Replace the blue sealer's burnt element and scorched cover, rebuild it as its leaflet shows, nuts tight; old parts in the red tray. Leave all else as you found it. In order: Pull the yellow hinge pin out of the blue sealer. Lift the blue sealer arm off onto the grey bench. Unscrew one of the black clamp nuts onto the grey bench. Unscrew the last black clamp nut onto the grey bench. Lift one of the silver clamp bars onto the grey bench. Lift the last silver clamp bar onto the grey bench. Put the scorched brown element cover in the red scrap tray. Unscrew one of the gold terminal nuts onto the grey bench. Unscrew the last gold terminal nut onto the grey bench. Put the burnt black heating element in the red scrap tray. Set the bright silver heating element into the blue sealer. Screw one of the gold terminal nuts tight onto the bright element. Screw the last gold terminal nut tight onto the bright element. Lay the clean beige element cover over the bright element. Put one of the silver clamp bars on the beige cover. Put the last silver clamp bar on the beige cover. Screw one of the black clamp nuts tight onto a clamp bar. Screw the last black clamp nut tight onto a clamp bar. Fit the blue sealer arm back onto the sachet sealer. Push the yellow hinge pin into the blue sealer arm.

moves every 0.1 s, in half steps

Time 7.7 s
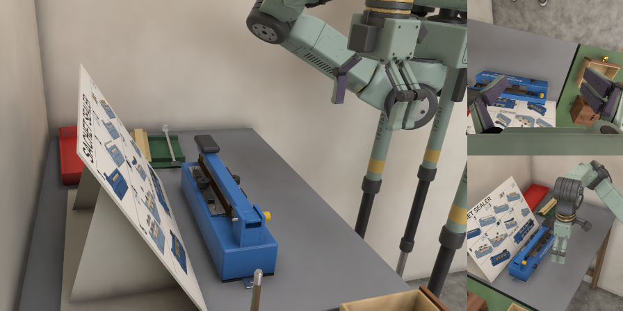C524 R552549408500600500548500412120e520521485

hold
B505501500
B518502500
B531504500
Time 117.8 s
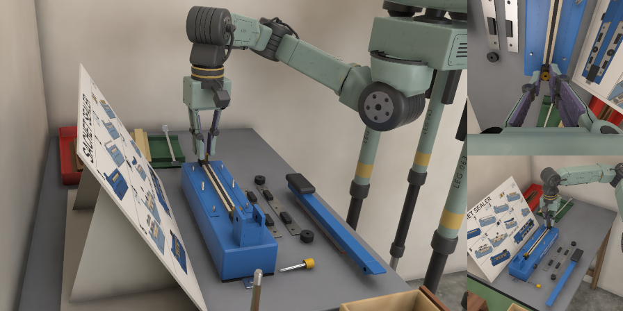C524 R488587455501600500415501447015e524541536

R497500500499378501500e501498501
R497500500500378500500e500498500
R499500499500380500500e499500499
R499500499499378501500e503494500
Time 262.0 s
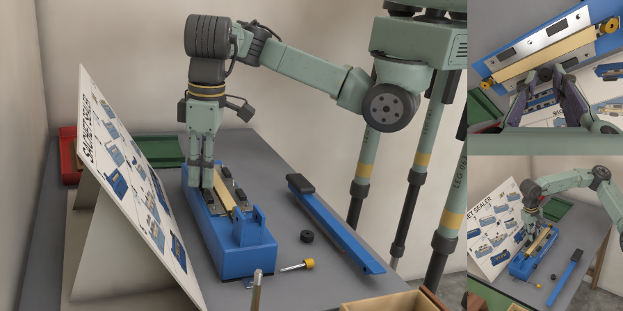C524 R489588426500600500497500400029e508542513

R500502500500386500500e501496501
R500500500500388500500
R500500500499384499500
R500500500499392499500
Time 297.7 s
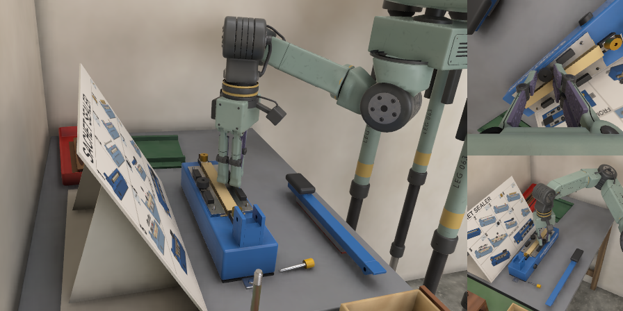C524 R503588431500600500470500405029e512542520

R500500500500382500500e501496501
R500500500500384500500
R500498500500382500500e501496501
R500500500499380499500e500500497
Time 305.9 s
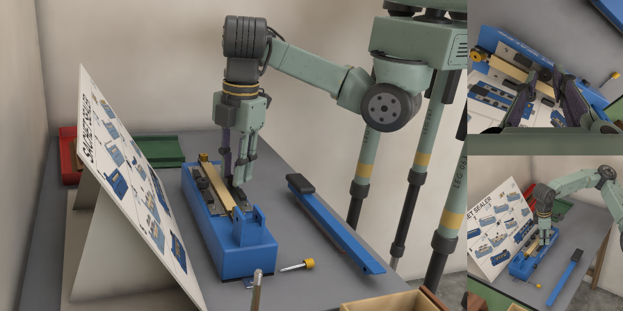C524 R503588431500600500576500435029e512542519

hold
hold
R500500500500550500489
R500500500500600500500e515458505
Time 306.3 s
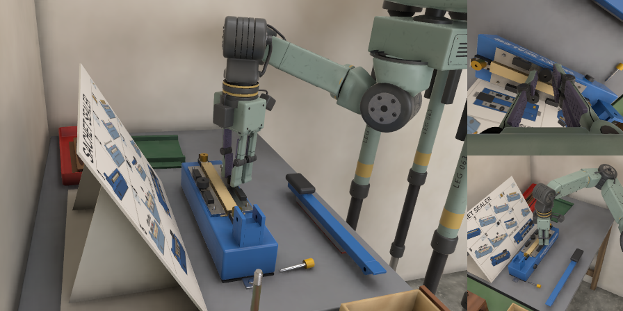C524 R503588431500600500558500419024e512541520

R500498500500620500500
R500498500500620500500
R499498501500620500500e514466500
R499498501500622500492e507482499
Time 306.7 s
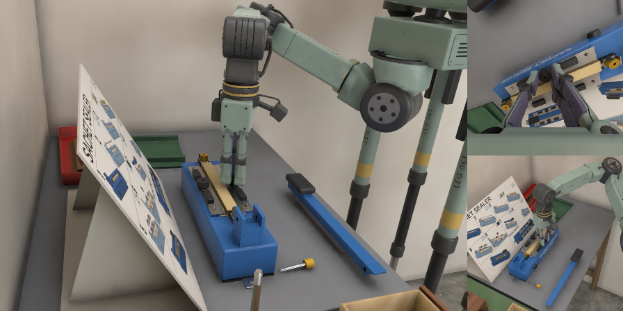C524 R503588431500600500485500401023e516532520

R499498501501622501500e499502499
R500498500501620501500e500498497
R499498501501618501500e499500499
R499498501500618500500e501494499
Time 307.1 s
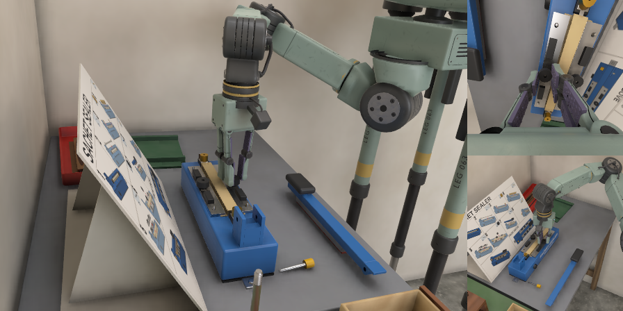C524 R503588431500600500413500451022e516532520

R499498501500620500500e499504499
R499498501503620500500e501496499
R499498501503622500500e499500499
R499498501501620501500e499500499
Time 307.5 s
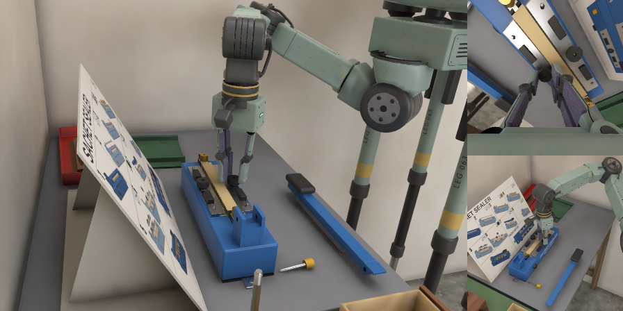C524 R503588431500600500411500546022e516531520

R499498501500620500500e499504501
R499498501501624501500e503494500
R500498500501624501500e501496499
R500498500501620501500e497504500
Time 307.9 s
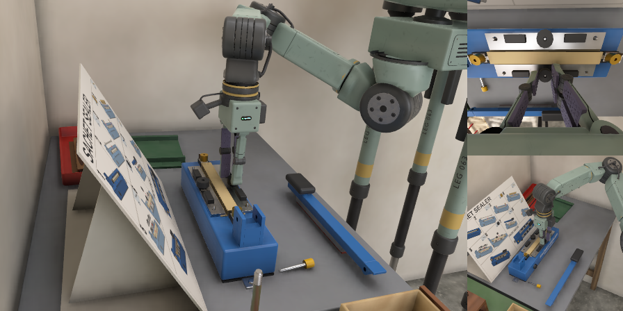C524 R503588431500600500470500596022e516531520

R500498500500620500500e500498500
R500498500500622500500e500498500
R500498500501624499500e501494499
R501498499501618499500e502492496
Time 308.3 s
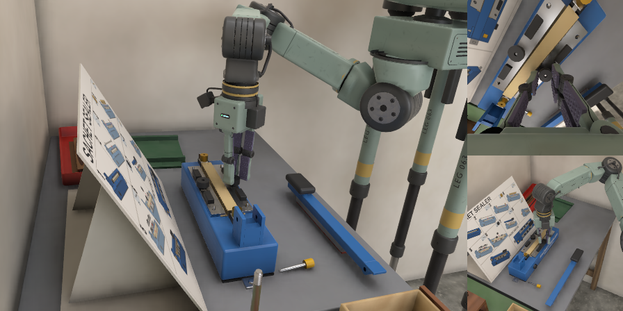C524 R503588431501600500563500578023e516531520

R499500501501582501500e500502500
R501500501500544500500e497510503
R500500500500520500500
R500500500500510500500
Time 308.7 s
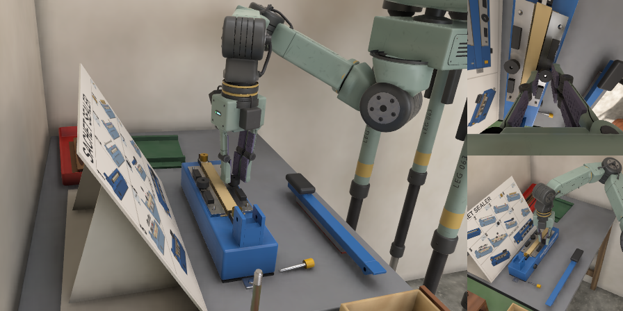C524 R503588431500600500583500555022e515532520

hold
hold
R500500500500502500513
hold
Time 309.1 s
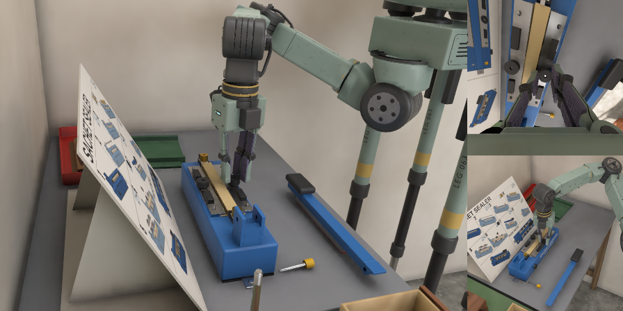C524 R503588431500600500584500554024e516532520

hold
hold
hold
hold
R500498500
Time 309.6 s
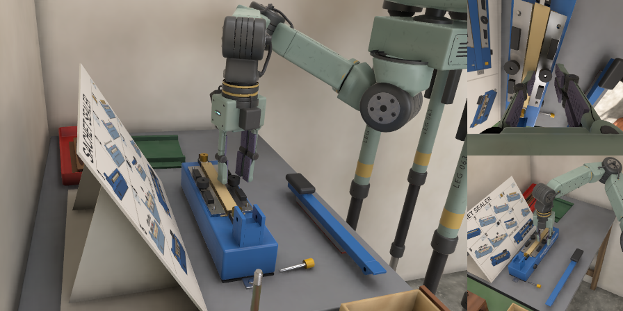C524 R503588431500600500584500554035e516531520

R500488500
R501476499500498500500
R507472499500486500500
R517478498500470500500
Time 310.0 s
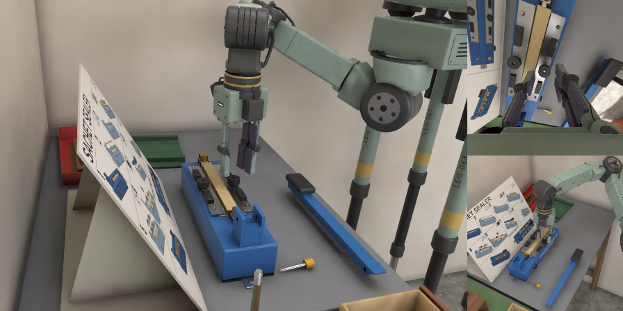C524 R504584431500600500580500559035e516530520

R530488494500444500500e489520494
R543496493500420500500e482534492
R553500491500402500500e479538487
R558500491501390499500
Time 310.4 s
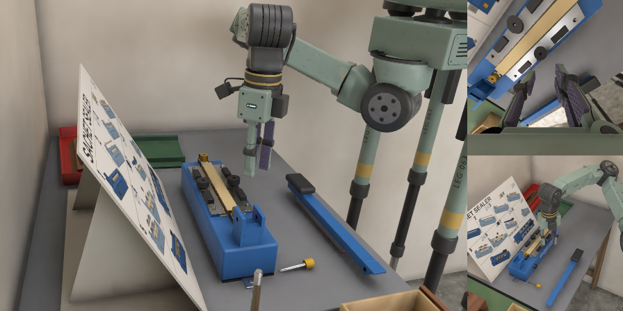C524 R514583429499600500531500595035e513536519

R560500490501386499500e486514483
R560500490500386497500e489506483
R561500489499386499500e489504480
R561504489499384499500e489502477
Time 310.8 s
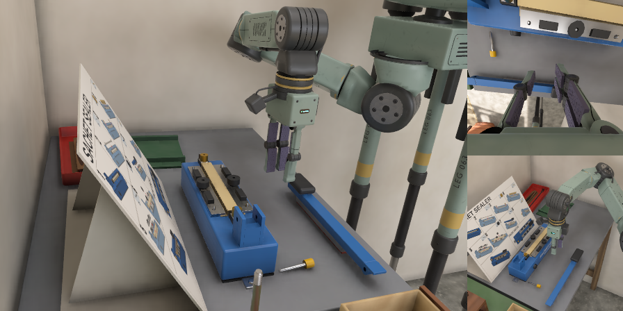C524 R527583427500600500448500586035e510538514

R560514490500388500500e484514471
R560528490500386500500e485512473
R560550490500386497500e481528466
R558564491500390497500
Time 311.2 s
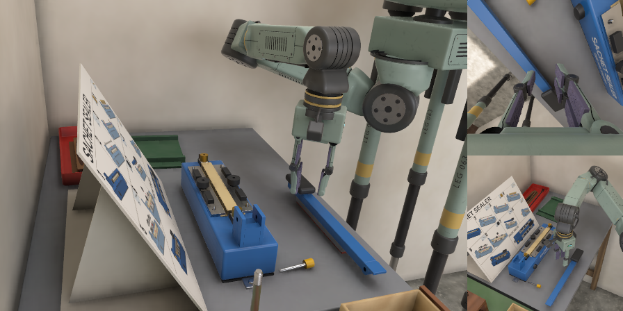C524 R540591424500600500402500518035e507541508

R551554493500406497500
R538532494500428500500
R524514496500454500500
R511506497500476500500
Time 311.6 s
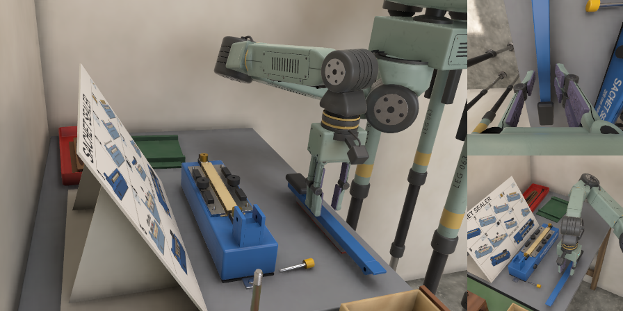C524 R547597423500600500404500472035e503550501

R504502499
hold
hold
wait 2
R500510500
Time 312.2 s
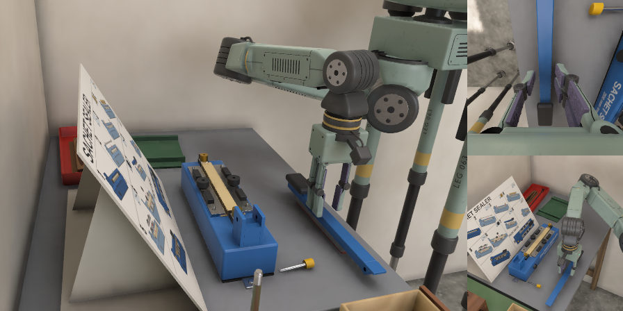C524 R547597423500600500405500470035e502550500

R501522499
R501526499
R500522500
R500514500
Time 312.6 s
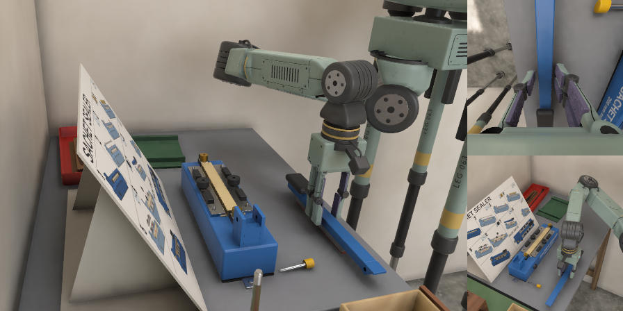C524 R547601423500600500405500470035e502552500

hold
hold
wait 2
R500500500499500499465
hold
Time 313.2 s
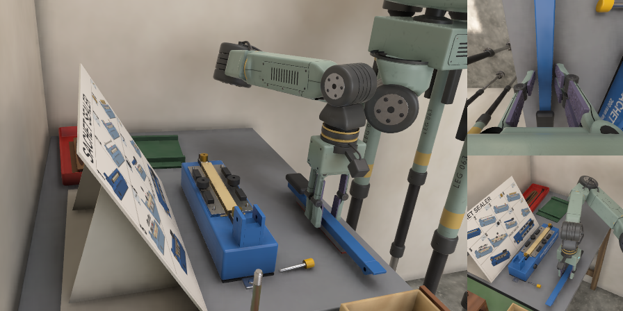C524 R547603423500600500405500470034e502553500

hold
hold
hold
hold
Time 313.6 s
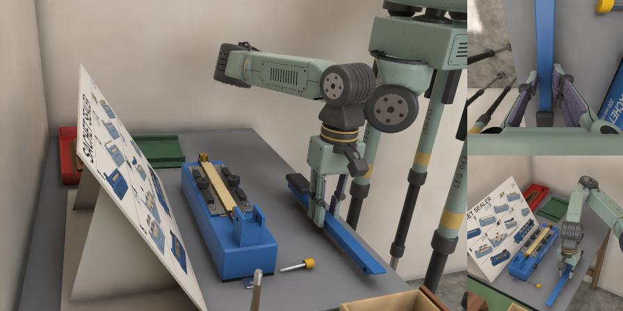C524 R547603423500600500405500470024e502553501

hold
hold
R499492501
R496478501
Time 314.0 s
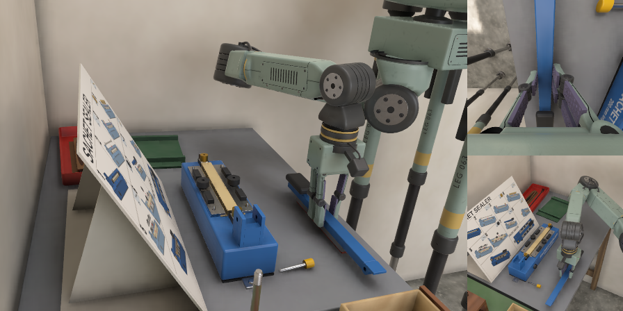C524 R547602423501600500405500470024e502553501

R482454501
R460430502e518444524
R429410504e530422546
R402402505501500501500e534424547
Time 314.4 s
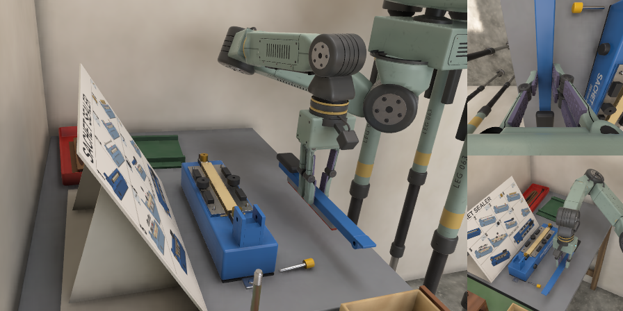C524 R539588423500600500405500470024e506543507

R385416504e525456535
R373432505e526456527
R377458507e519466517
R382480507e507490507
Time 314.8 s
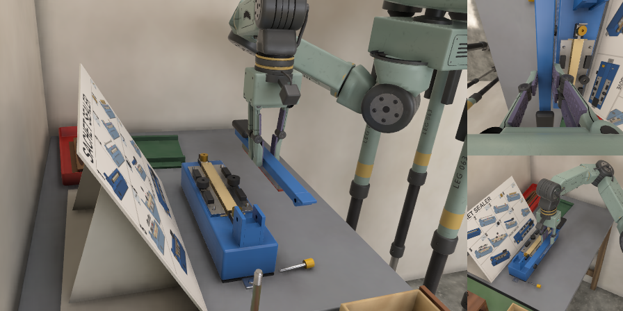C524 R513574425501600500405501470024e511534513

R402504505e496510498
R431526503
R459528500
R483518500
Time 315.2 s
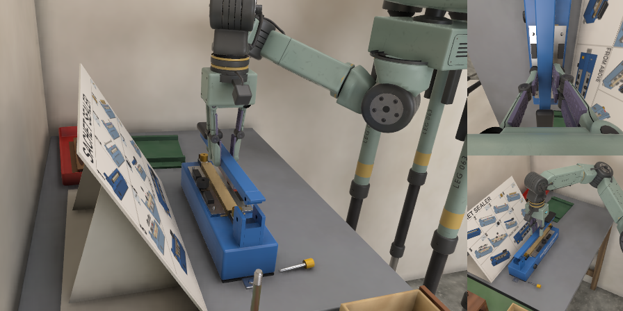C524 R497577426500600500405500470024e510537513

hold
R501502499500500500500
R500500500
hold
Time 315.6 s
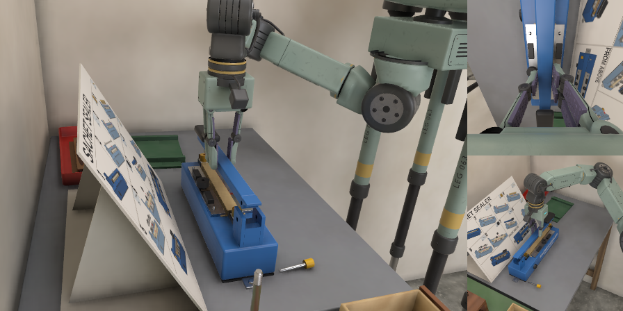C524 R497578426500600500405500470024e510537513

hold
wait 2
R501502499
R501506499500498500500
R500506500
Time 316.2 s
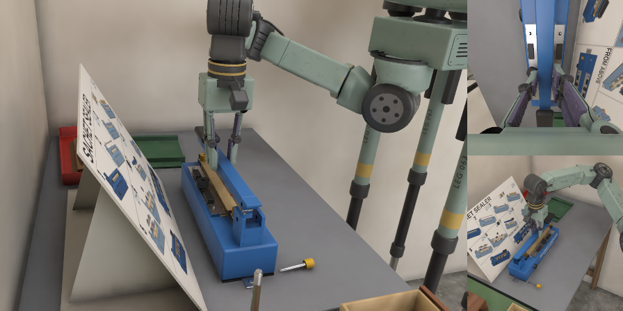C524 R497579426500600500405500470024e509538513

R501506501
R501504501
hold
hold
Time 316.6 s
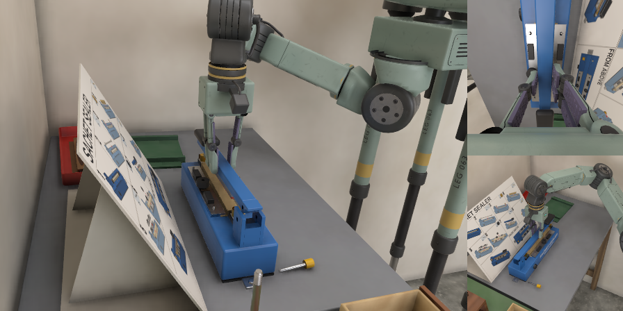C524 R497580426500600500405500469024e509539513

hold
R500502500
R500508500
R500514500
R500518500
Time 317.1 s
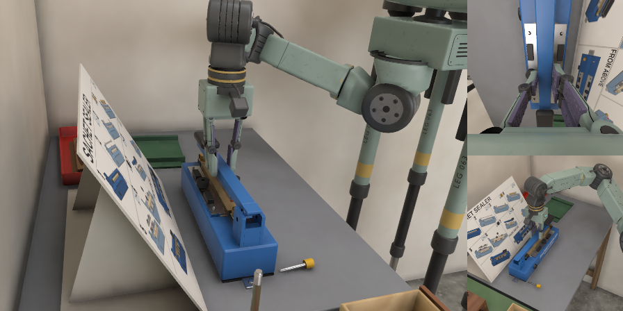C524 R497582426500600500405500469024e509540513

R500514500
R500510500
hold
hold
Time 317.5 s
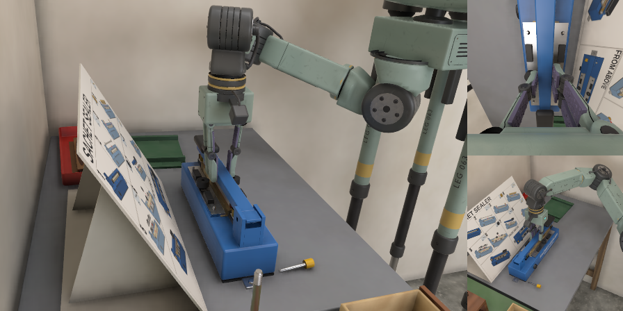C524 R497584426500600501405500469024e509540513

hold
R500498500500500500500
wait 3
R500500500500500500510
R500500500500500500506
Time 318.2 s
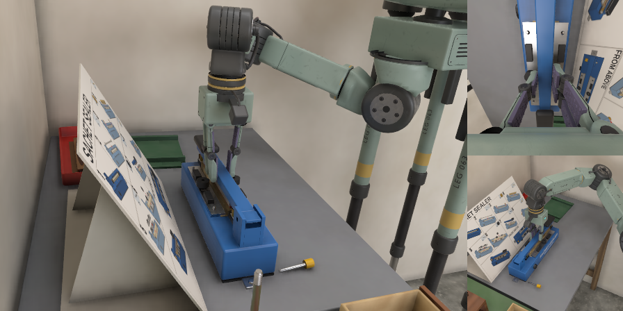C524 R497584426500600501405500469025e509540513

hold
hold
R500496500
R500486500499500499500
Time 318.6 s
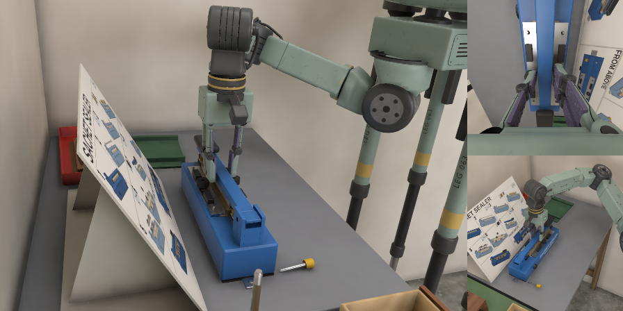C524 R497584426500600501405500469030e509540513

R500472500499498499500
R504458499500496500500
R514458489500484500500
R532474472500464500500e496480476
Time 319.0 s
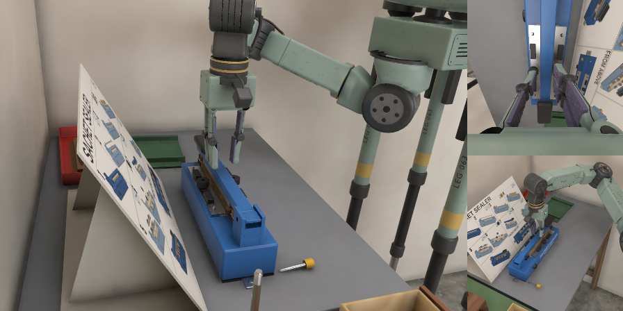C524 R498576425500600500407500464030e509537512

R552492456500440500500e495472463
R575500437500416500500e486484444
R588508424499400499500
R595528417499390499500
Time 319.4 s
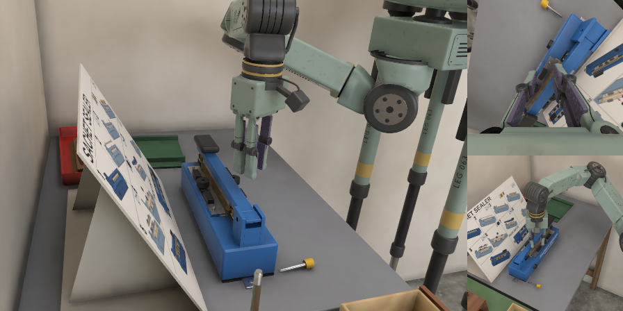C524 R510575414500600500434500425030e506534500

R595552417499392499500
R592574423500398500500
R576586435500412500500
R555586453499436499500
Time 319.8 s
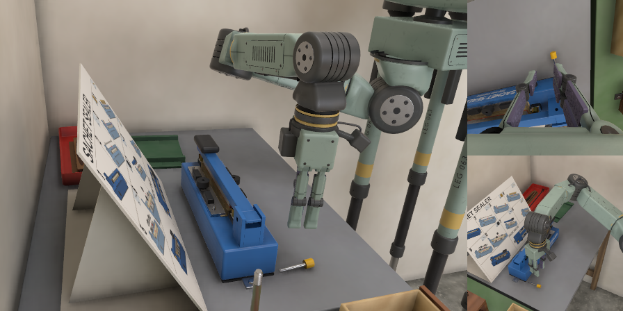C524 R532590396499600501512501401030e500544478

R535574473499460499500
R516552488499482499500
R503530497
hold
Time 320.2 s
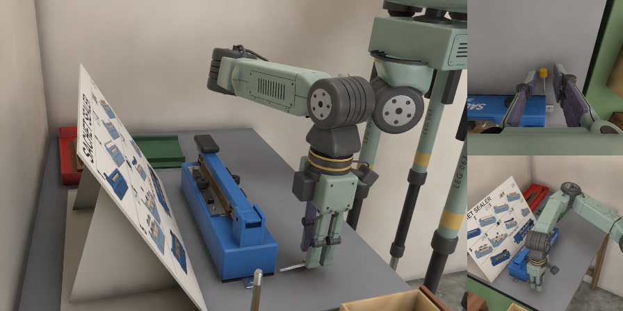C524 R536602392500600501531501405030e499551473

hold
R500500500
hold
R500500500
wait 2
R497504503500498500496
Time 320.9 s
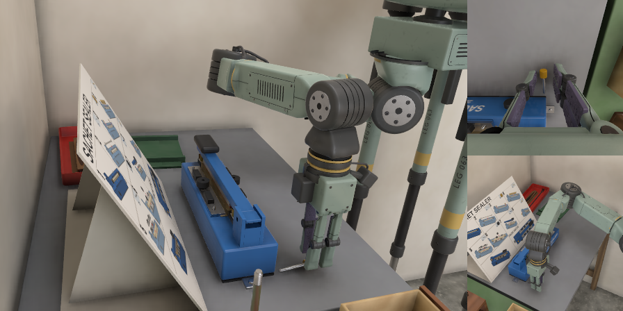C524 R536602392500600500530500405030e499551474

R494508506499494501500
R496518504
R499526501
R500520500
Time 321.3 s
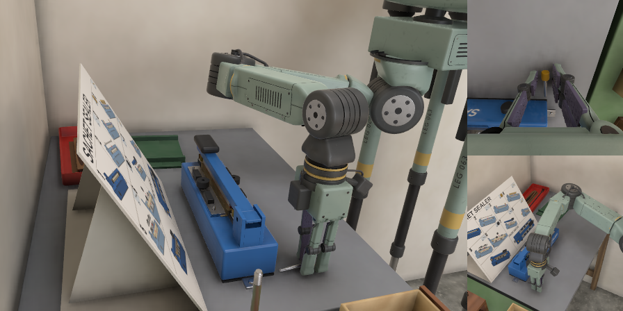C524 R535607393500600500533500405026e499553475

hold
hold
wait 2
R500500500500500500484
hold
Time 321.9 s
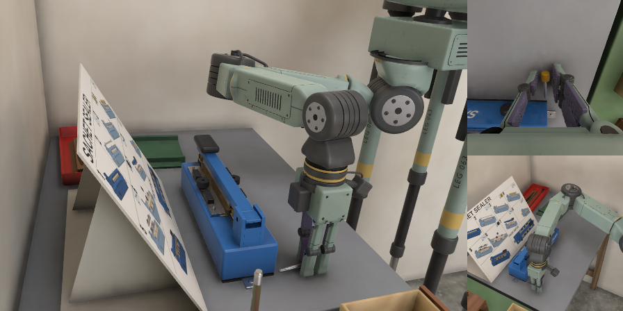C524 R536607393500600500533500405025e499554475

hold
hold
R500500500500500500494
hold
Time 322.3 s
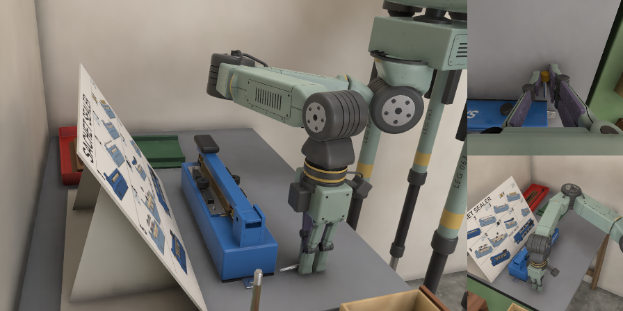C524 R536607393500600500533500405014e499554475

R500500500500500500494
hold
R500492500500500500504
R500478500
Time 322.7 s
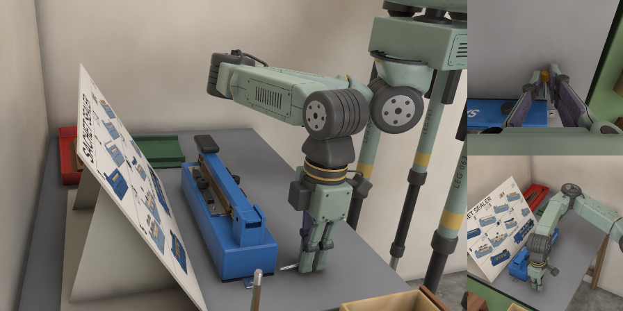C524 R536606393500600500533500405014e499553475

R500458500
R500434500
R493420501
R483422505498502504500e512436516
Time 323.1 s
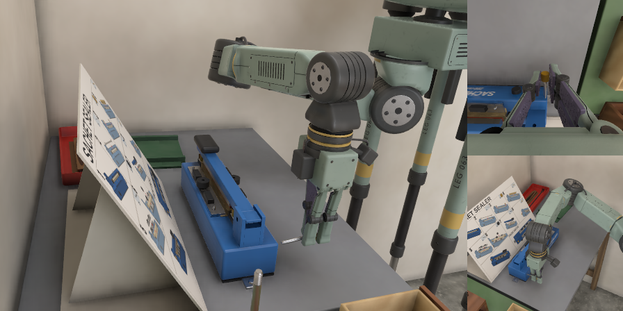C524 R535592393499600499533500405014e500547475

R473442509497502511500e515430527
R464462512495502513500e512452530
R470486509497502511500
R480496505498502507500
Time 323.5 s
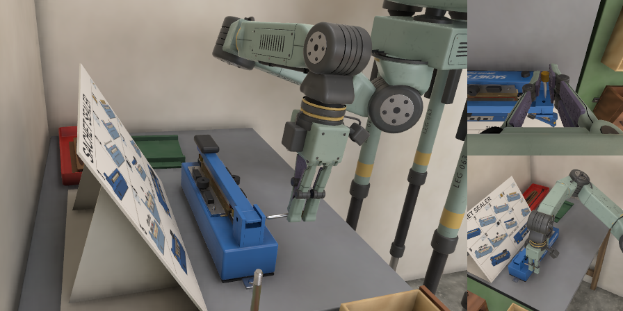C524 R528585395491600497531500405014e502537481

R491498503498502504500
hold
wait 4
R497502500
R496502498
